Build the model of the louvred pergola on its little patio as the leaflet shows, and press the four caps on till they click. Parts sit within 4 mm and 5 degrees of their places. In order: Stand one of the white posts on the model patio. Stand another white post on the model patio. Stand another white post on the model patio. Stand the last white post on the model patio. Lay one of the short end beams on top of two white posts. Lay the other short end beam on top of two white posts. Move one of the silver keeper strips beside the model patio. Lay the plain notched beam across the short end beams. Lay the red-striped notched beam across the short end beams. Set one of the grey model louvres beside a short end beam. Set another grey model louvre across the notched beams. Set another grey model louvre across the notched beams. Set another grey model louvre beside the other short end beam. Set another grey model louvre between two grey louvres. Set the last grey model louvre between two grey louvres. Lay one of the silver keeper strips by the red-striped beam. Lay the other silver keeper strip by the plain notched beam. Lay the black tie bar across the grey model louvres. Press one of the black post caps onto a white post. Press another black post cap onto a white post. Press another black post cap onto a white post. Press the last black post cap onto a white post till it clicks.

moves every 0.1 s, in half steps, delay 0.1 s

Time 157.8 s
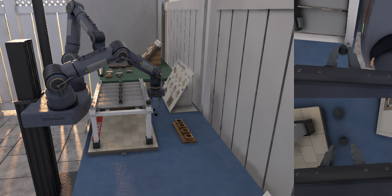C521 R508648600500600500599500511038e459548554 L422595604501600501401501489021e379495654

L486506496499500502500
hold
hold
hold
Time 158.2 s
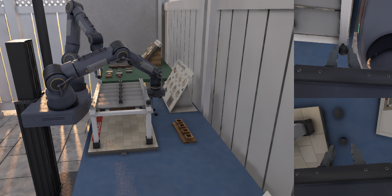C521 R508648600500600500599500511038e459548554 L420596603500600500401500489021e378495654

hold
R499498497 L499498497
L498498496
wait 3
R498526499 L498510499
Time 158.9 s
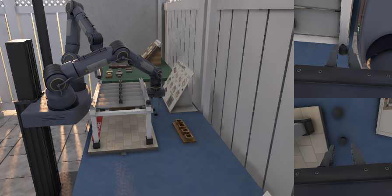C521 R508648600500600500599500511038e459548553 L420596603500600500401500489021e378495654

R499550497498500499500 L498518499
R499558497 L500522500
R498544499500500500462 L500520500
R498524499 L498520499
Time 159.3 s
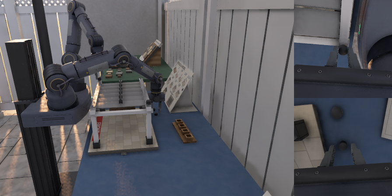C521 R508657599500600499599500512038e460554555 L420600603500600500401500489021e381495654

R499510497501500498500 L497518498
L497514498
R498500499
L497514501
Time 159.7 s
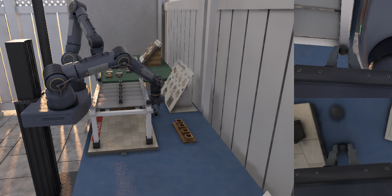C521 R508660599500600500599500512021e461556555 L420601603500600500401500489021e384495654

hold
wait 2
L496504500
L496498500
L496496500
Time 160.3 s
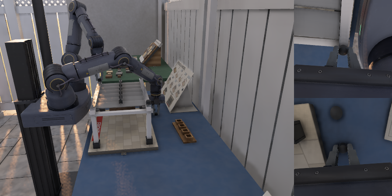C521 R508660599500600500599500512021e461556555 L420601603500600500401500489021e383495654

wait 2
L498496499500500500517
L498498499
hold
L498498499502500501500
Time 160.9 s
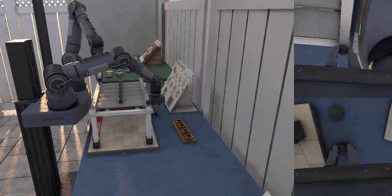C521 R508660599500600500599500512021e461556555 L420601603500600500401500489021e382495654

hold
hold
hold
hold
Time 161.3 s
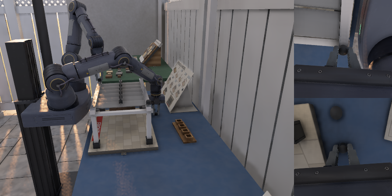C521 R508660599500600500599500512021e461556555 L420601603500600500401500489025e383495654

hold
hold
R498474499 L498476499
R499450497 L502454501
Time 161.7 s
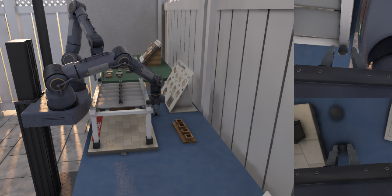C521 R508660599500600500599500512021e461556555 L420601603500600500401500489038e383495654

R502434492 L522454511
R504432481 L549470522500498500500
R516420461 L587488538
R523406437499502502500 L611498548500496500500
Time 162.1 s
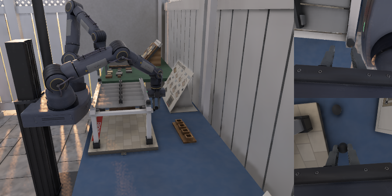C521 R509646597501600500599499512021e459548553 L427593607500600500401500488038e378495654

R524394421 L623506555
R519390414 L628512555501498498500e591526519
R508390409 L629520553501498498500
R497394407 L628528546501496498500
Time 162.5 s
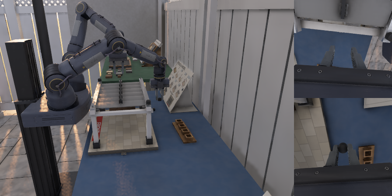C521 R514625581500600500599500511021e457535541 L453594617499600500401499486038e393498656

R480398404 L626540538501494498500
R464404404 L625550528501494498500
R444412406 L627560522501492498500
R428420406500498500500 L625566516501490498500
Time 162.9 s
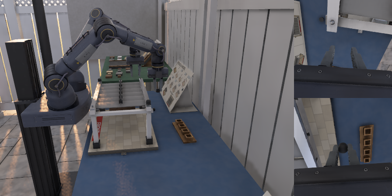C521 R509605562501600500599499511021e448519526 L479603625499600500402499483038e414508658

R416434410 L616574509499492497500
R404442410 L609586500499494497500
R400456415 L584598487501500498500
R395468414499498502500 L558610477502506497500
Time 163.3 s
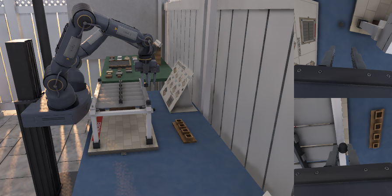C521 R491592544501600500599499512021e429504510 L502619626499600500403499477038e435525655

R390482411 L524618468500512496500
R389496413499500502500 L495612462499514497500
R387506412 L480592467498514499500
R389512413 L479562476499510497500e516532496
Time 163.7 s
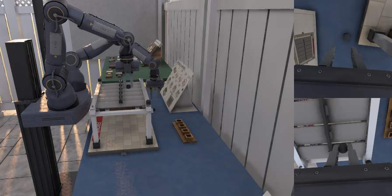C521 R469589526501600500599499512021e406497500 L506642620499600500401499485038e446540650

R388512415 L488532488501506498500
R389512417
R394514423
R402518430
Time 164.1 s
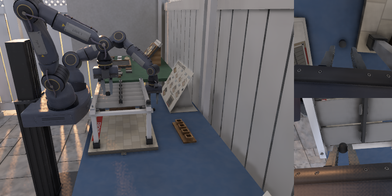C521 R446592508501600500599499512021e381495497 L504649618500600500401500489038e449544649

R427520447
R450520463
R475512480
R490504494
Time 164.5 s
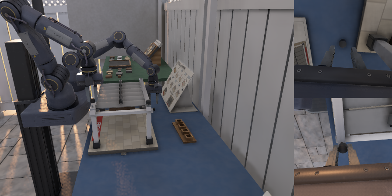C521 R432596499500600500599500512021e366496499 L504648618500600500401500489038e449544649

L497498501
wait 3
L499498502
L498498503
hold
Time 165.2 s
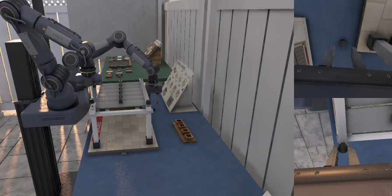C521 R432596498500600499599500512021e365496499 L504648618500600500401500489038e449544649

hold
hold
R497508501500502500500 L500526500
R497518501 L500550500498500499500
R497524501 L499558502
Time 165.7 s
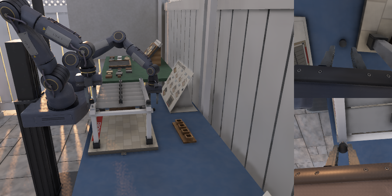C521 R432597498500600500599500512021e366496499 L504650618500600500401500489038e449545649

R499520502 L499544502498498499462
R497520501 L497526501
R497518501 L498510499501500498500
R496516500
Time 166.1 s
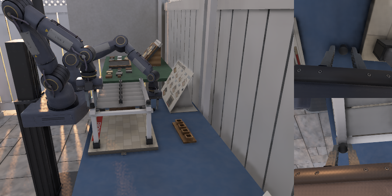C521 R432601499500600499599500511021e369495499 L505660618500600499401500488031e451551648

hold
hold
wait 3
R496504500
R496496500
